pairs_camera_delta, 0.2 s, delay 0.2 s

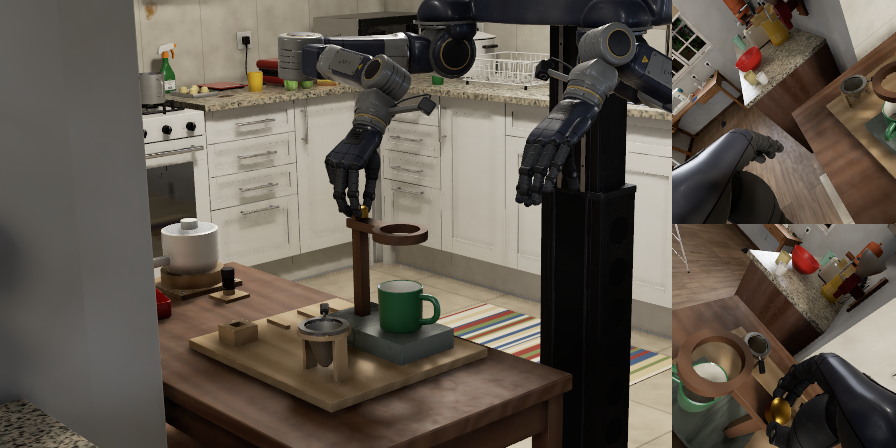R 40 -29 1922, 3 97 24, -58 21 -78, 23, tips 15 27 124, 24 66 125, 6 66 125, -10 42 56, -22 41 51. L 325 -52 1704, 4 97 24, 77 -18 61, 96, tips 15 12 123, 21 -106 124, 4 -106 125, -13 -107 122, -28 -104 102. Base. Camera 1525, -3 -97 -24

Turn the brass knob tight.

R: position x=+0 y=+0 z=-1 rotation rx=+1.4 ry=+39.7 rz=+9.7 grip=-15 thumb thumb_x=+2 thumb_y=+9 thumb_z=-2 index index_x=-1 index_y=-6 index_z=-1 middle middle_x=+0 middle_y=-4 middle_z=-1 ring ring_x=+0 ring_y=+1 ring_z=+0 little little_x=+1 little_y=+0 little_z=+0 | L: position x=+0 y=+0 z=+0 rotation rx=-0.1 ry=+0.0 rz=+0.0 | base forward=+0 left=+0 turn_left=+0.0
